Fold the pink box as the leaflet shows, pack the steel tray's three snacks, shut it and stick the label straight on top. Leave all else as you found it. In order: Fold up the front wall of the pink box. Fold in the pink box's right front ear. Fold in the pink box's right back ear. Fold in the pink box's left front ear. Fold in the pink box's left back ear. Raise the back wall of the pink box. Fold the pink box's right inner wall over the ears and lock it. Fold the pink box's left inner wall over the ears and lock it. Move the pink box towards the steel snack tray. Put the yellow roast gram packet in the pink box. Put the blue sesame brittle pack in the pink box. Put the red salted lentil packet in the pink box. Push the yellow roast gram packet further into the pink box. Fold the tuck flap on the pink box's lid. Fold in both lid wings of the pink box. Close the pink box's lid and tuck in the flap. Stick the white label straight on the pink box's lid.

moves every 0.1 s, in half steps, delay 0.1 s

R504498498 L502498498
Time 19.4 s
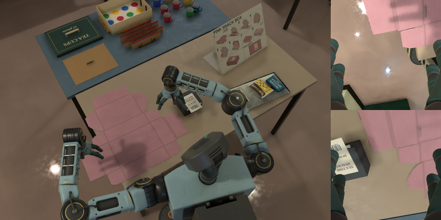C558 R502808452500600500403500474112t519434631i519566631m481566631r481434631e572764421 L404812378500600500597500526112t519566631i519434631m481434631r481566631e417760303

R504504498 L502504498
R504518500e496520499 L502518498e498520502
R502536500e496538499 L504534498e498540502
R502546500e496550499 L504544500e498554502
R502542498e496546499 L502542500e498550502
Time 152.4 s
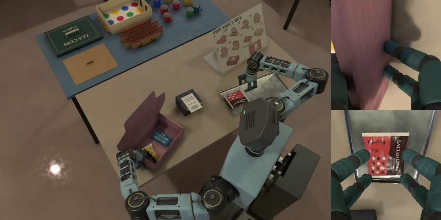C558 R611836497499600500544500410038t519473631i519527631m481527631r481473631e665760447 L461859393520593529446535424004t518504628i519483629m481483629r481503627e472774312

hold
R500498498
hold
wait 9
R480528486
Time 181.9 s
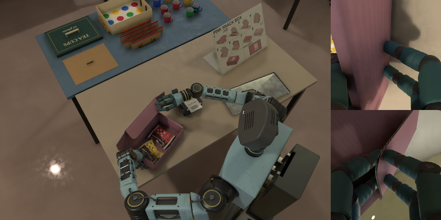C558 R486813449409504459531441425000t518492631i519505630m481503630r481490632e611810454 L461859393520594528445534424004t518504628i519483629m481483629r481503627e472773313

R519466488431488430500t500499500i500501500m500501500r500499500 Lt500501500i500499500m500499500r500501500
R519460490424490425500t500497500i500503500m500503500r500497500e490418564 L502502500t500503500i500497500m500497500r500503500
R515458492424492425500t500496500i500505500m500505500r500495500e480424553 L502506498t500505500i500495500m500495500r500505500
R512456497426494424500t500487499i500517501m500518500r500487499 L501508496504500498500t500515502i500491501m500491501r500515502
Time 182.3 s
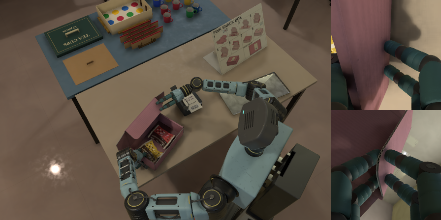C558 R488809448415518450511414451001t518489631i519506630m481506630r481488632e611799463 L461859393520594528445534424008t518505628i519481630m481481630r481505628e472773312

R519456510435496433500t500489500i500519501m500520500r500489499 L501504496502500500500t500516503i500490501m500490501r500519503
R531454526449496444500t500493500m500515500r500493499 L503494496t500511502i500490501m500491501r500513502
R544462545476492467500i500505500m500505500 L507472495497500508500i500493501m500493501
R550472560503486488500 L515444494496500517500i500495501r500501501
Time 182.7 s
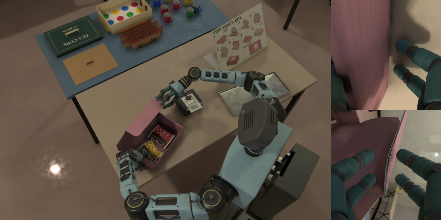C558 R492802449426528439474404487029t518478631i519523631m481523631r481478631e608789469 L461859393520593529446535424033t518521631i519471631m481471631r481521630e472774312

R544488567536474512500i500498500 L521410491493500529500t500501500i500503500m500503500
R533500569558464527500i500498500m500499500 L521390487492504537500i500508500m500508500
R522510566573456539500e465482506 L509386477501518542500i500510500m500510500e498428454
R514516563582454544500 L489398463509536543500
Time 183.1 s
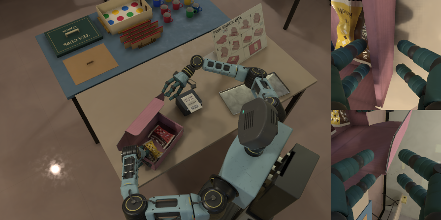C558 R499799459434536434476407473028t518478631i519523631m481523631r481478631e608785471 L463847392507596526441525423035t518522631i519470631m481471631r481522631e471765307

R512520561584452546500 L463418446523558541500
R509524557586452546500 L442436437533576538500
R506530550586452546500 L426448439539590538500
R501538540586452546500 L415452450541594537500
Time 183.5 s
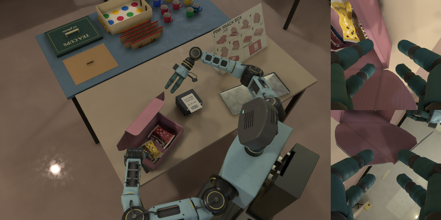C558 R501802471441550437512428431028t518478631i519522631m481523631r481478631e603783472 L458832385493593537417515446029t518522631i519477631m481478631r481522631e474758292

R498548531586452546500 L406456471543596537500
R495556523582454542500e506506497 L404456492543592537500
R494548515567464534500 L420466508536574532500
R495536509550474526500 L445474515527554525500
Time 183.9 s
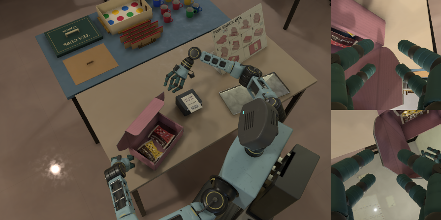C558 R501810477441563449548476415028t518478631i519522631m481523631r481478631e602783471 L443824379502580560400503500028t518522631i519478631m481478631r481522631e478761281

R499526504537480520500 L464484517518540518500
R500522502530484516500 L472486516516534514500
R500520502528484515500 L474486519516534514500
R498520502526486513500 L474488519514530512500e491546541
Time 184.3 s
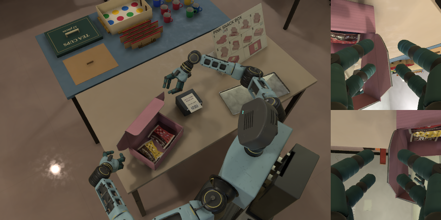C558 R500816478439567458561505421028t518478631i519522631m481523631r481478631e604784471 L435820382512572568405489528028t518522631i519478631m481478631r481522631e476764286

R500514502519490510500 L483492512509520509500e496550531
L490498503e502542516
Le501516506
hold
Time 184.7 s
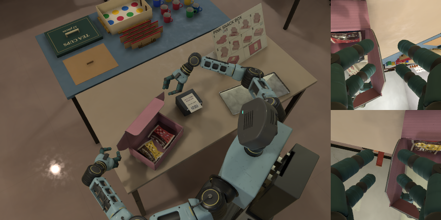C558 R500819479438568462565518427028t518478631i519522631m481523631r481478631e605785471 L431819385518568571410482540028t518522631i519478631m481478631r481522631e475771291

hold
hold
hold
hold
R504498498
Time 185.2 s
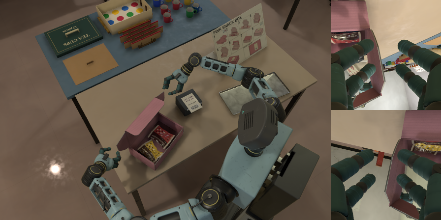C558 R500819479438568462565519427028t518478631i519522631m481523631r481478631e605785471 L431819384517568571410482540028t518522631i519478631m481478631r481522631e475771291

hold
hold
hold
R490502481 L516502516
R478506466 L528506533500500502500
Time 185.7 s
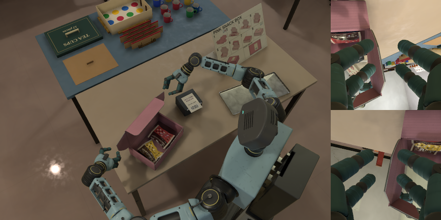C558 R500819479438568462565519427028t518478631i519522631m481523631r481478631e605785471 L431819384517568571410482540028t518522631i519478631m481478631r481522631e475771291

R468508454500498502500 L538508546
R466508452 L538508548502500502500
R466508450 L538508550502500502500
R468508452502500502500 L538508546
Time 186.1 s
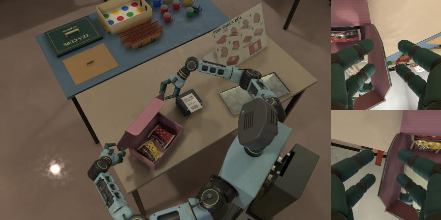C558 R494820472438568461566519427028t518478631i519522631m481523631r481478631e603787470 L437820392517568571410481540028t518522631i519478631m481478631r481522631e475772292

R478506466 L526504533
R490502483
hold
hold
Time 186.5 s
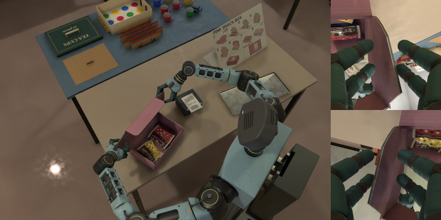C558 R490821467437568462566520427028t518478631i519522631m481523631r481478631e600788469 L440821397517568572410480539028t518522631i519478631m481478631r481522631e474773295

R502498498
hold
Rt500505500i500496500m500496500r500505500 Lt500496501i500506500m500505500r500495500
hold
Rt500505500i500496500r500505500 Lt500495500i500506500m500505500r500495500
Rt500505500i500496500m500496500r500505500 Lt500494500i500506500m500505500r500495500
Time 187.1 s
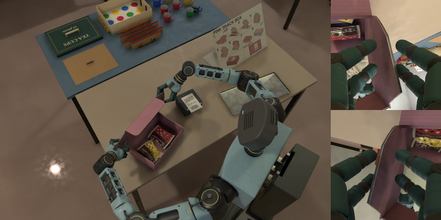C558 R490821466437568462566520427021t518482631i519519631m481520631r481481631e600788469 L440821397517568572410480539021t518519632i519482631m481482631r481518631e474773295

Rt500505500i500496500m500496500r500505500 Lt500494500i500506500m500505500r500495500
Rt500505500i500496500r500505500 Lt500494500i500506500m500505500r500495500
Rt500505500i500496500m500496500r500505500 Lt500494500i500506500m500505500r500495500
Rt500505500i500496500m500496500r500505500 Lt500494500i500506500m500505500r500495500
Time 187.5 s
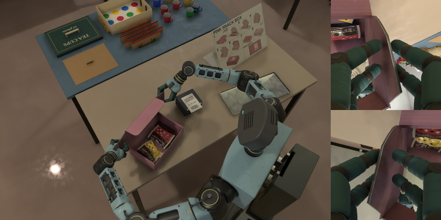C558 R490821466437568462566520427011t518488631i519515631m481516631r481486631e600788469 L440821397517568572410480539008t518512631i519488631m481487631r481513631e474773295

Rt500505500i500496500r500505500 Lt500494500i500506500m500505500r500495500
Rt500506500i500496500m500496501r500505500 Lt500495500i500503500m500505500r500495500
Ri500496500m500496501r500505500 Lt500499499i500501499m500505500r500495500
Rt500501499i500496500m500496500r500505500 Lt501493496i500511495m500508496r500492496
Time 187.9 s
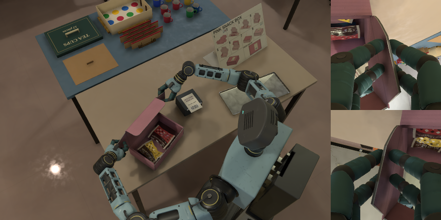C558 R490821467437568462566520427001t518493632i519511631m481512631r481492631e600788469 L440821397517568572410480539001t518508632i519491632m481491632r481509632e474773295

Rt500500499i500501500m500495500r500501500 Lt501488493i500519490m500516491r500485491
Rt500505498i500495498m500495498r500505498 Lt500484492i500525486m500522487r500478487
Rt500511496i500487494m500487494r500513493 Lr500479488
Rt500516493i500479489m500480489r500521488
